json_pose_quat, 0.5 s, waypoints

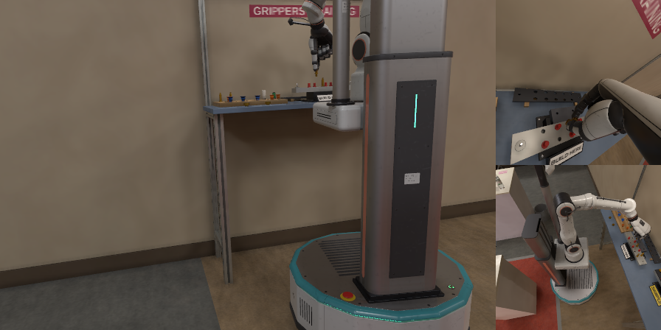R 567 54 1017, 3 -1 -100, 85 -53 3, 0, tips 30 51 178, 29 78 176, 8 57 91, -14 53 83, -30 53 78. Base. Camera -1203 552 934, 97 -7 -21, -9 -100 -5
{"arm": {"position": [0.567, 0.054, 1.017], "rotation": [0.013, 0.874, 0.485, 0.012], "gripper": 0.000, "thumb": [0.030, 0.051, 0.178], "index": [0.029, 0.078, 0.176], "middle": [0.008, 0.057, 0.091], "ring": [-0.014, 0.053, 0.083], "little": [-0.030, 0.053, 0.078]}, "base": [0.000, 0.000, 0.000]}

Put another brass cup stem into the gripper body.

{"arm": {"position": [0.553, -0.030, 0.989], "rotation": [0.017, 0.869, 0.494, 0.013], "thumb": [0.033, 0.073, 0.171], "index": [0.028, 0.062, 0.169], "ring": [-0.014, 0.053, 0.084], "little": [-0.029, 0.053, 0.078]}}
